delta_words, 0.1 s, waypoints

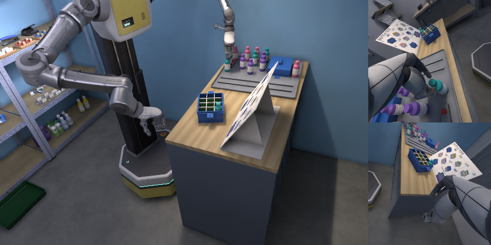R -199 719 867, 0 100 0, 88 0 48, 31, tips 13 18 134, 16 83 135, 7 47 80, -11 44 71. L 205 763 1623, 0 100 0, 9 0 100, 16, tips 15 -28 134, 17 -74 135, 6 -47 79, -11 -43 71. Base. Camera 1700, -7 62 78, 99 11 0

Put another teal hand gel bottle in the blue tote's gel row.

R right 0 tipaway 0t500500500i500500500m500501499r500500499 L down 12 tipaway 0 close 6t501496500i500503500m500500500r500500500 B500499500
